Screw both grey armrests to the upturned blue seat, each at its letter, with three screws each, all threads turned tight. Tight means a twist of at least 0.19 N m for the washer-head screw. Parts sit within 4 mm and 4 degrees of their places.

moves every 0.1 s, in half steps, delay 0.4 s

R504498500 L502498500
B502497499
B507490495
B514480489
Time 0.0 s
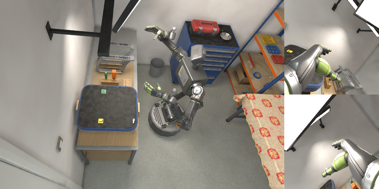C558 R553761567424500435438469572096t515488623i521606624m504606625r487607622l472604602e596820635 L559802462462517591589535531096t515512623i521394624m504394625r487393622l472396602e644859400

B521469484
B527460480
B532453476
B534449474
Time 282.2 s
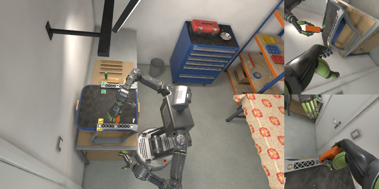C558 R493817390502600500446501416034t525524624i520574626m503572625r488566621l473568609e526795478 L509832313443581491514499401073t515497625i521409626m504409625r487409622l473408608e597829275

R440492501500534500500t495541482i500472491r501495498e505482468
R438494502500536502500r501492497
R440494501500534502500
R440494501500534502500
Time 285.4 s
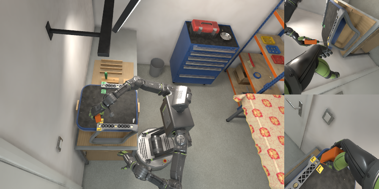C558 R459815388502600499405501469036t515522624i522572626m504574625r487565621l473568609e527790454 L508832313443581491514499401073t515497625i521409626m504409625r487409622l473408608e597829275

hold
hold
R504498504
R506500505
R504502504
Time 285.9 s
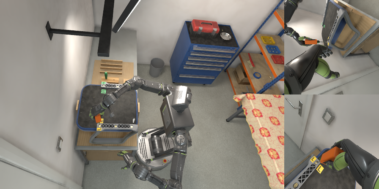C558 R459816388502600499405501469036t515522624i522572626m504574625r487565621l473568609e527790454 L509832313443581491514499401073t515497625i521409626m504409625r487409622l473408608e597829275

R504502504
R504502504
R504502502
R502504502
R502508502e502502500
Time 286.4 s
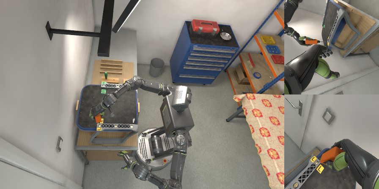C558 R459816388502600499405501469036t515522624i522572626m504574625r487565621l473568609e527790455 L509832313443581491514499401073t515497625i521409626m504409625r487409622l473408608e597829275

R504510504
R504514504
R502516504
Rt503542482i498474491m501485495r500496499
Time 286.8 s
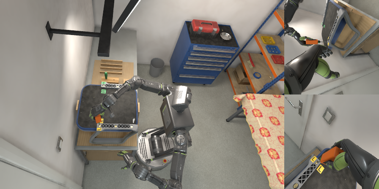C558 R459817388501600499405501469036t515522624i522572626m504574625r487565621l473568609e526791455 L509832313443581491514499401073t515497625i521409626m504409625r487409622l473408608e597829275

R500516502
R502516502500502498500
R502516502
hold
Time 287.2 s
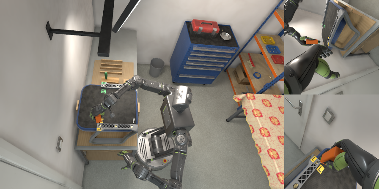C558 R459818388500600498405500469036t515522624i522572626m504574625r487565621l473568609e526790456 L509832313443581491514499401073t515497625i521409626m504409625r487409622l473408608e597829275

R502516502
R502516502
R502516502
hold
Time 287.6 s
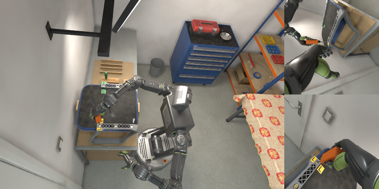C558 R459818388500600498405500470036t514522624i520572626m504574625r487565621l473568609e526790456 L509832313443581491514499401073t515497625i521409626m504409625r487409622l473408608e597829275

R502516502500502498500r501498500
hold
R502516502
hold
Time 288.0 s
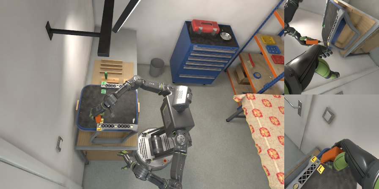C558 R459818388501600498405500470036t514522624i520572626m504574625r487565621l473568609e526791456 L509832313443581491514499401073t515497625i521409626m504409625r487409622l473408608e597829275

R502518502
hold
R502516502502502498500
R502518502
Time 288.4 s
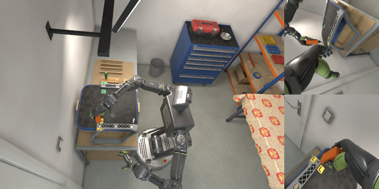C558 R459818388501600498404500471036t514522624i520572626m504574625r487565622l473568609e526791456 L509832313443581491514499401073t515497625i521409626m504409625r487409622l473408608e597829275

hold
hold
hold
R502518504
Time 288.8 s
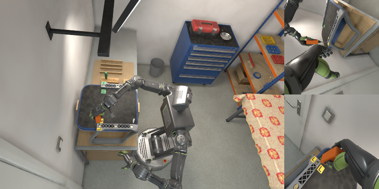C558 R459819388501600498404500471036t514522624i520572626m504574625r487565622l473568609e526791456 L509832313443581491514499401073t515497625i521409626m504409625r487409622l473408608e597829275

R502518504500502498500
hold
hold
hold
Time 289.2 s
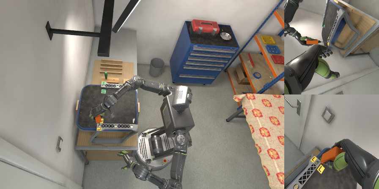C558 R459819388500600498404500471036t514522624i520572626m504574625r487565622l473568609e526791456 L509832313443581491514499401073t515497625i521409626m504409625r487409622l473408608e597829275

hold
hold
hold
R502514504500502498500t510542482i500476492r501495498
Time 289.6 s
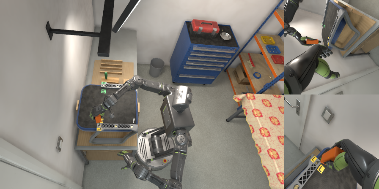C558 R459819388500600498404500472036t514522624i520572626m504574625r487565622l473568609e526791456 L509832313443581491514499401073t515497625i521409626m504409625r487409622l473408608e597829275

Rt516543482i500478493m499483495r501493498
Rt521543482i499481494r501491497
R502496504500500500500t525544482i498484495
Rt527544482m497482495
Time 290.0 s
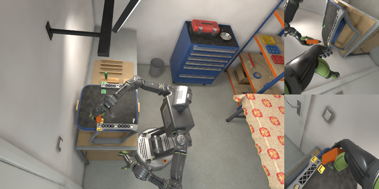C558 R459819388500600498404500471035t503522623i521569625m506576625r487568622l473568609e526791456 L509832313443581491514499401073t515497625i521409626m504409625r487409622l473408608e597829275

Rt527545481
Rt528545481r501494498
R502498502
R502498502502498498500
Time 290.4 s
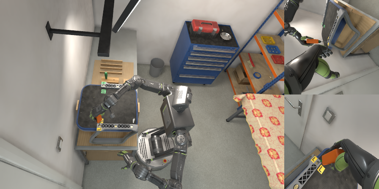C558 R459819388500600498405499469034t500522622i523567624m507576625r486567622l473568609e526791457 L509832313443581491514499401073t515497625i521409626m504409625r487409622l473408608e597829275

R502498502504484498500
R502498502504474498500t527546480i497482494
R502498502502472500500i497481494r500497499
R504498500502470500500r500499500
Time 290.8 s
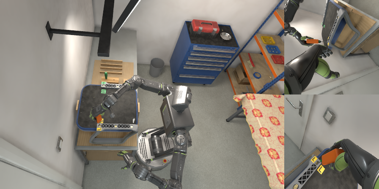C558 R459819388500600498405500468035t502521622i523567625m507576625r487566622l473568609e526791457 L509832313443581491514499401073t515497625i521409626m504409625r487409622l473408608e597829275

R504498500502470500500t521546479i498479493m498484495r500502500
R504500498500468500500
R504500498500468500500t517545479i498475492r500503501
R504500500500468500500r500498500
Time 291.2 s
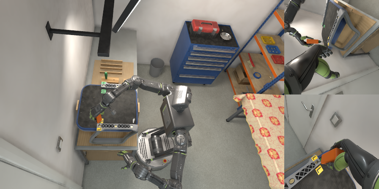C558 R459819389501600499415501448036t510521624i522570625m505575625r486563621l473568609e525793458 L509832313443581491514499401073t515497625i521409626m504409625r487409622l473408608e597829275

R504500502500468500500t511543480r500497499
R504500502502470498500m501487496r500499500
R504498502502476498500t505542481i501472491r500504501
R506498503500482500500
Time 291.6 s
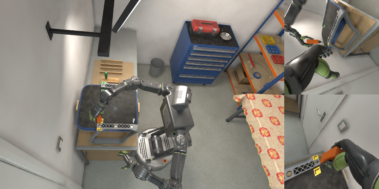C558 R459819388501600500431501428036t520522624i520573626m503574625r486565621l473568609e524796458 L509832313443581491514499401073t515497625i521409626m504409625r487409622l473408608e597829275

R506496505500486500500t499541482
R503492506500490500500t496540482r501496499
R504490504500494500500t494540482r501494498
R506478505500500498500t494540482r501496499
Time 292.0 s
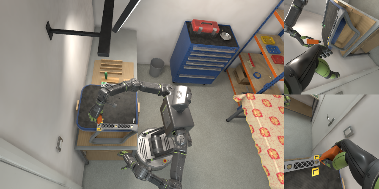C558 R459819388501600500448501415034t527524623i520573626m503571625r486565621l473568609e524797454 L509832313443581491514499401073t515497625i521409626m504409625r487409622l473408608e597829275

R508460505500506498500t494541482r501502500
R508452521500512500500
R510458551500516500500t495541482m501487495r501500500e506478545
R509470583500520500500t496540482r501495499
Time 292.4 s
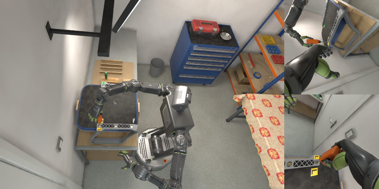C558 R459818388501600500454501411034t526524624i521574626m503572625r487563621l473568609e524797452 L508832313443581491514499401073t515497625i521409626m504409625r487409622l473408608e597829275

R511482603500522500500
R512492612500524500500
R514494612498524500500t499541482m501485495r500497499
R515492608500522500500e520508590
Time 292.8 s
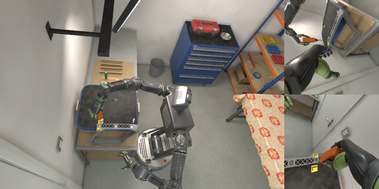C558 R460810395502600501446501416035t520523624i521574626m503574625r488566621l473568609e526793454 L509832312443581491514499401073t515497625i521409626m504409625r487409622l473408608e597829275

R515492608500522500500e527504585
R514492610500522500500e529504579
R514492612500522500500e532508573
R512492612500522500500t500541482m500483494r501498499e532508565
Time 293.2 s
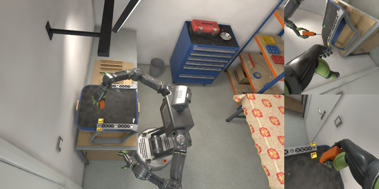C558 R463809418501600500432501427036t518523624i522573626m504574625r487565621l473568609e527794478 L508832313443581491514499401073t515497625i521409626m504409625r487409622l473408608e597829275

R512492612500522500500e533510559
R514492612500522500500e535508555
R514492610500522500500r501495499e536508551
R514492610500524500500e536510547
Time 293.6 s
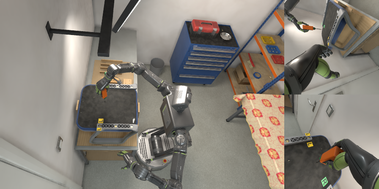C558 R465808441501600500421501439036t516523624i522573626m504575625r487565621l473568609e533795496 L509832313443581491514499401073t515497625i521409626m504409625r487409622l473408608e597829275

R515492608500522498500e533508539
R513492608502522498500i498473491r501497499e531506533
R513490608502522500500e531506531
R514492610500522500500e530506529
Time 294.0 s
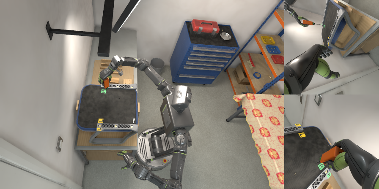C558 R468807465501600499412501453036t514523624i522573626m504575625r487565621l473568609e542797509 L509832313443581491514499401073t515497625i521409626m504409625r487409622l473408608e597829275

R514492610500524500500e528506525
R515492608502524500500e526504520
R513492608502522500500e523502516
R515492608500522500500
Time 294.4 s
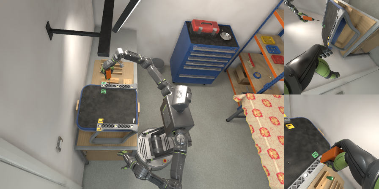C558 R470806488501600500405501468036t514523624i521573626m504575625r487565621l473568609e549799518 L509832313443581491514499401073t515497625i521409626m504409625r487409622l473408608e597829275

R515492606500522500500
R515498606502522500500
R513506604502522500500
R514522596502522500500
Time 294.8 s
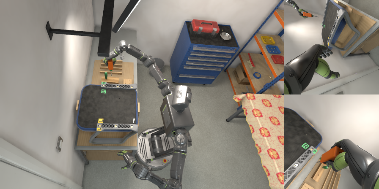C558 R472806512501600499401501485036t514523624i521573626m504575625r487565621l473568609e555800523 L509832313443581491514499401073t515497625i521409626m504409625r487409622l473408608e597829275

R512540585500518502500
R510558569500514502500
R508574551502510500500
R505582531502508500500
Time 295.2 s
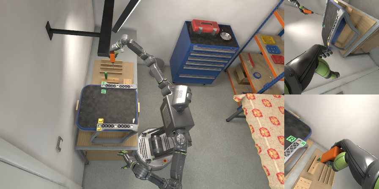C558 R475807535502600499400502502036t514523624i521573626m504575625r487565621l473568609e558801525 L509832313443581491514499401073t515497625i521409626m504409625r487409622l473408608e597829275

R503586514e536534521
R504586504
R504586500
R502586498
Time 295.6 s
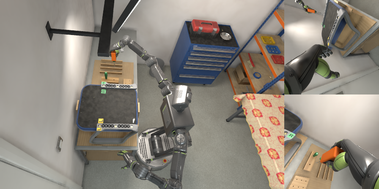C558 R476822549501600499401501511036t514523624i521573626m504575625r487565621l473568609e562807529 L509832314443581491514498401073t515497625i521409626m504409625r487409622l473408608e597829275

R502586498
R502584496
R502582496
R502572498
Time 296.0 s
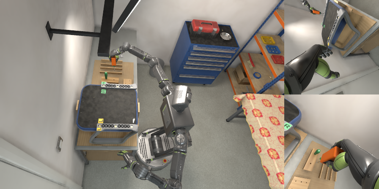C558 R477842550501600499401501513036t514523624i521573626m504575625r487565621l473568609e569814533 L509832313443581491514499401073t515497625i521409626m504409625r487409622l473408608e597830275

R502556498
R502534498
R504512498
hold
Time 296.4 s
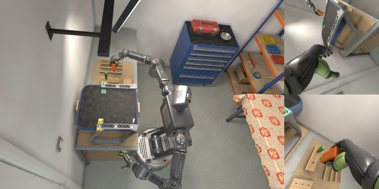C558 R477861550501600499401501513036t514523624i521573626m504575625r487565621l473568609e573819535 L508832313443581491514499401073t515497625i521409626m504409625r487409622l473408608e597830275

hold
hold
hold
hold
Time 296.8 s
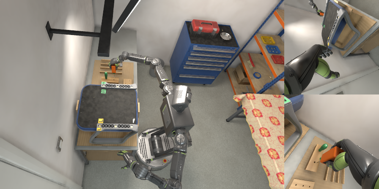C558 R477868550501600499401501513036t514523624i521573626m504575625r487565621l473568609e574820535 L508832313443581491514498401073t515497625i521409626m504409625r487409622l473408608e597830275

hold
R502494496
R501492492
hold
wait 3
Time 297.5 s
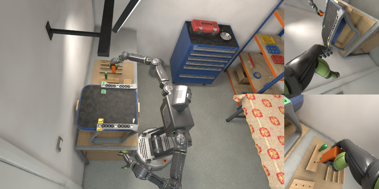C558 R477868550501600499401501513036t514523624i521573626m504575625r487565621l473568609e574820535 L508832313443581491514498401073t515497625i521409626m504409625r487409622l473408608e597830275

hold
Rt501541482i500473491m501483494r500497500
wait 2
R505506494t504541483i498475492r500501500
R505520490498502502500
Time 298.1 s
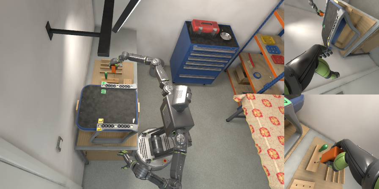C558 R476867549501600499401501513036t514523624i521573626m504575625r487565621l473568609e574820535 L508832313443581491514498401073t515497625i521409626m504409625r487409622l473408608e597830275

R505524492498504502500
R505520494t506541483r501497499
R502516496
R502514496
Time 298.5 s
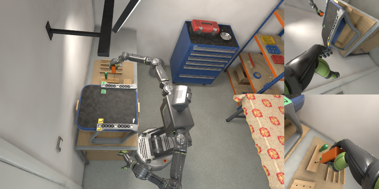C558 R477869549501600499401501513036t511523624i522572626m505576626r487566622l473568609e574821535 L508832313443581491514498401073t515497625i521409626m504409625r487409622l473408608e597830275

R502506498
R502498498
Rt507541482r500497499
hold
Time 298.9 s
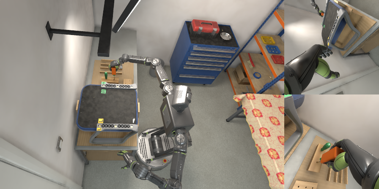C558 R477874548500600498401501515036t512523624i522572626m505576625r487566622l473568609e575821536 L509832313443581491514498401073t515497625i521409626m504409625r487409622l473408608e597830275

hold
R502518498
R502538498i499474492r501499500
R506556499
R508574503t507541482i498473491m500484496r501497499
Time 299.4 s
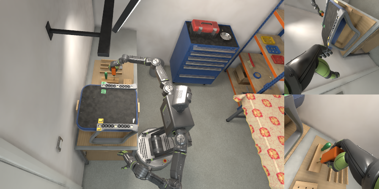C558 R477875548500600498401500515036t513523624i522572626m505575625r486565621l473568609e575822536 L509832313443581491514499401073t515497625i521409626m504409625r487409622l473408608e597830275

R507584509
R511590513e492506499
R511588513e494504497
R493506509500500498500e502500500 L489500509
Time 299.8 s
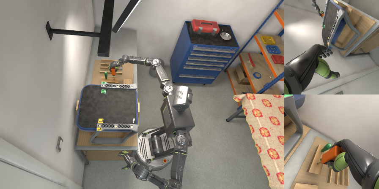C558 R476876547497600498401498515036t512524623i523572626m505576625r487565621l473568609e574822535 L510832312442581491514499401073t515497625i521409626m504409625r487409622l473408608e596830275

hold
Rt508543483r501501501 L496498504
R502498496500500502500
hold
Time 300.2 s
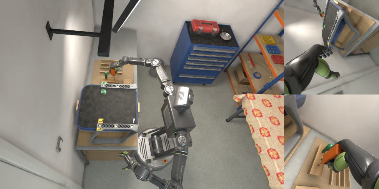C558 R476879546496600498401497515036t511522623i521571625m505574625r487562620l473568609e573822535 L510832312442581491514499401073t515497625i521409626m504409625r487409622l473408608e596829275

Rr500502500
hold
hold
R502492500r500499500
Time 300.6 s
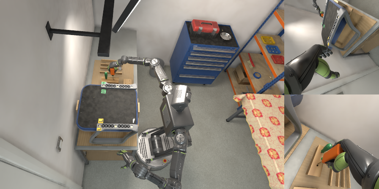C558 R473879548497600497401497515036t512522623i521571625m505574625r488563621l473568609e573822535 L508832314443582490514498401073t515497625i521409626m504409625r487409622l473408608e596830275

R502486498
R506484501
R510488501498500502500t506542483r500502500
R514494503496498502500
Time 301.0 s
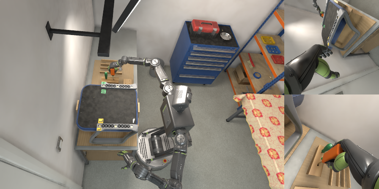C558 R474879547496600497401497515036t512522623i521572625m505574625r487563621l473568609e573822535 L509832313443581491514499401073t515497625i521409626m504409625r487409622l473408608e597830275

R516498503
R512498503498500502500r501499500
Rr501497499
hold
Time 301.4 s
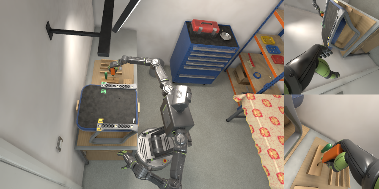C558 R475878548496600497401497515036t512522623i521572625m505574625r487563621l473568609e574822535 L508832313443581491514498401073t515497625i521409626m504409625r487409622l473408608e597830275

Rr500499500
hold
hold
Rr500501500
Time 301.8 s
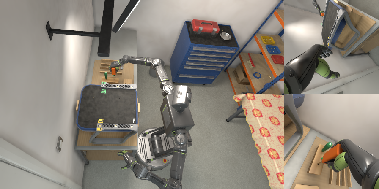C558 R476878549495600495401496515036t511522623i521571625m505574625r488563621l473568609e576822536 L509832313443581491514498401073t515497625i521409626m504409625r487409622l473408608e597830275

R502494500
R504496500
R504496500
R502498500r501499500
R502502498
R502504496
R502504498
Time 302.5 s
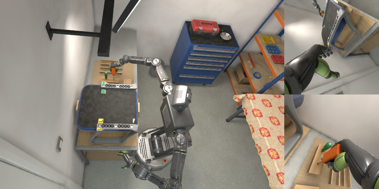C558 R476878549495600495401496515036t511522623i521571625m505574625r487564621l473568609e576822536 L509832313443581491514498401073t515497625i521409626m504409625r487409622l473408608e597830275

R502504498t506542483r500501500
R504506498
R504504498
R502500498r500499499
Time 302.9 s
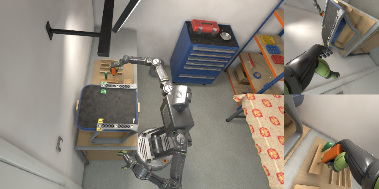C558 R476880549495600495401496515036t511522623i521571625m505574625r488563621l473568609e576822536 L509832313443581491514498401073t515497625i521409626m504409625r487409622l473408608e597830275

hold
Rr501498499
Rr501497499
R502500498
